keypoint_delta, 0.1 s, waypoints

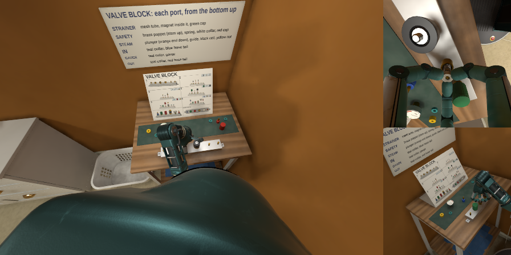R -44 659 304, 0 100 0, -72 0 -69, 14, tips 0 -15 136, 14 8 136, -12 7 136. Base. Head 20 57. Camera 725, 0 84 54, 100 0 0

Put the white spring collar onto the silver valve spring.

R500508500490500491510500509t500501499i497496498m502497499 B500500500 E499500
